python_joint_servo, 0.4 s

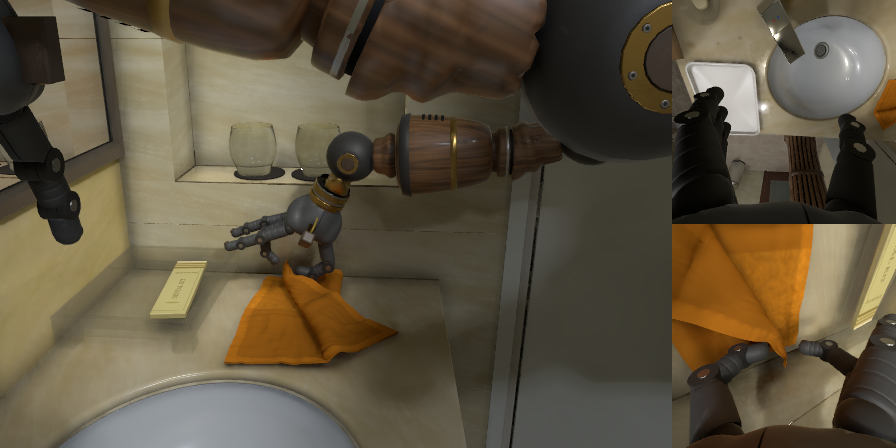R joints 17 14 68 9 -57 -7, 653 -388 38, 48 -11 -87, 88 8 48, 30, tips 0 -25 128, 23 101 131, 0 23 130, -23 101 131. L joints 54 0 62 0 -115 90, 700 237 313, 0 0 -100, 0 -100 0, 126, tips 0 76 145, 23 -74 147, 0 -74 147, -23 -74 147. Torso joints 905. Camera 484 522 445, 8 -94 -33, -100 -9 0
right.servo_j([0.302, 0.245, 1.190, 0.152, -0.989, -0.114])
right.gripper.move(0.030)
right.move_thumb(0.000, -0.025, 0.128)
right.move_index(0.023, 0.101, 0.131)
right.move_middle(0.000, 0.023, 0.130)
right.move_ring(-0.023, 0.101, 0.131)
left.servo_j([0.936, 0.000, 1.075, 0.000, -2.010, 1.571])
left.gripper.move(0.126)
left.move_thumb(0.000, 0.076, 0.145)
left.move_index(0.023, -0.074, 0.147)
left.move_middle(0.000, -0.074, 0.147)
left.move_ring(-0.023, -0.074, 0.147)
torso.move(0.905)

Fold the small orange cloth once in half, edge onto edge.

right.servo_j([0.269, 0.266, 1.357, 0.185, -1.148, -0.168])
right.move_index(0.023, 0.103, 0.128)
right.move_ring(-0.023, 0.102, 0.129)
left.servo_j([0.935, 0.000, 1.076, 0.000, -2.010, 1.571])
